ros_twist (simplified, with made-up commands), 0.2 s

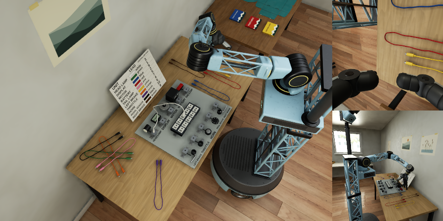R 425 -311 262, -54 13 -83, 79 -25 -55, 23, tips 0 -24 158, 30 125 157, 0 22 160, -30 123 159. Base. Camera 467 1057 1657, 13 -51 -85, -97 -26 0

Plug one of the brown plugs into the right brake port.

twist: {linear: {x: 0.185, y: -0.028, z: -0.094}, angular: {x: 0.15, y: -0.45, z: -0.91}}
gripper: {position: 0.023}
thumb: {thumb_x: 0.000, thumb_y: 0.000, thumb_z: 0.000}
index: {index_x: 0.000, index_y: 0.000, index_z: 0.000}
middle: {middle_x: 0.000, middle_y: 0.000, middle_z: 0.000}
ring: {ring_x: 0.000, ring_y: 0.000, ring_z: 0.000}
cmd_vel: {linear: {x: 0.000, y: 0.000}, angular: {z: 0.00}}
